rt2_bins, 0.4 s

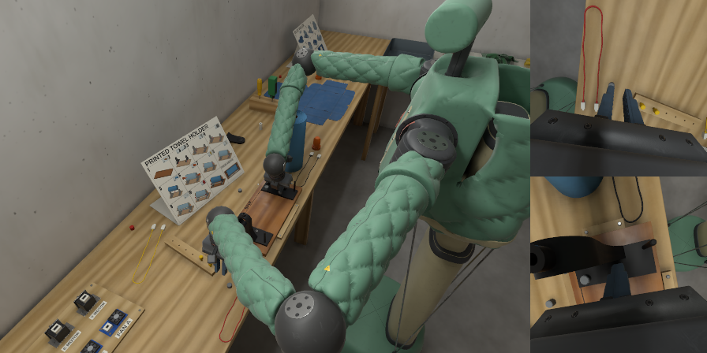R 555 27 53, 0 -38 -93, -100 0 0, 0. L 552 532 122, 0 17 -99, 100 0 0, 17. Base. Camera 146 1041 1098, 32 -67 -67, -90 -43 -1

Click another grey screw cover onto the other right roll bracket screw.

0 128 127 122 128 128 128 255 128 128 128 128 128 128 215 128 128 128
